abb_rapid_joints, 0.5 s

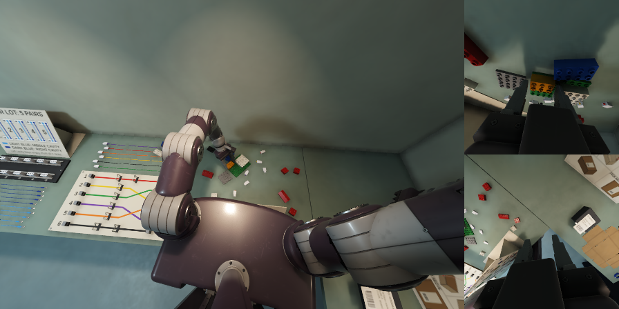R joints 61 -2 12 126 0 43 -31, 192 -426 404, 0 -1 -100, -49 -87 1, 42. L joints 2 75 22 61 33 43 26, 445 123 37, -25 -38 -89, 83 -56 0, 54. Torso joints 847. Base. Head 12 60. Camera 8 13 926, 49 10 -87, 21 -98 0
T_ROB_R: MoveAbsJ [60.9,-1.8,11.9,126.2,-0.4,43.3,-30.9], vmax, fine, tool0;
T_ROB_R: g_MoveTo 42.4;
T_ROB_L: MoveAbsJ [2.5,75.3,22.3,60.5,32.5,43.2,25.6], vmax, fine, tool0;
T_ROB_L: g_MoveTo 54.4;
Set_torso [847.3];
Set_base [0.0,0.0,0.0];
Set_head [11.9,60.0];

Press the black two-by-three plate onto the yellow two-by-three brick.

T_ROB_R: MoveAbsJ [60.8,-1.8,11.9,126.2,-0.4,43.3,-30.9], vmax, fine, tool0;
T_ROB_L: MoveAbsJ [2.5,73.1,19.0,59.2,13.4,45.9,19.5], vmax, fine, tool0;
Set_base [-0.1,0.0,0.0];
